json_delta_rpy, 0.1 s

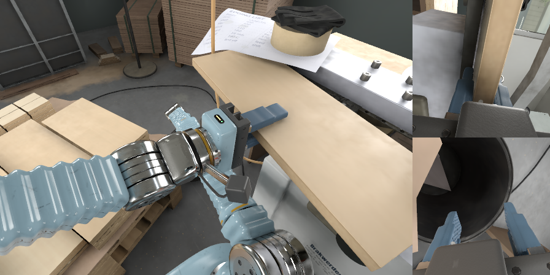R 753 -431 71, 28 -40 -87, 60 -64 48, 60. L 200 -292 626, -10 -100 0, -1 0 100, 22. Camera 39 -47 871, 57 -39 -73, -57 -82 0

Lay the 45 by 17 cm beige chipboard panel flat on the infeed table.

{"left": {"position": {"x": 7.1, "y": -3.3, "z": -1.4}, "rotation": {"roll": 0.0, "pitch": 0.1, "yaw": 0.7}, "grip": 0.00}}
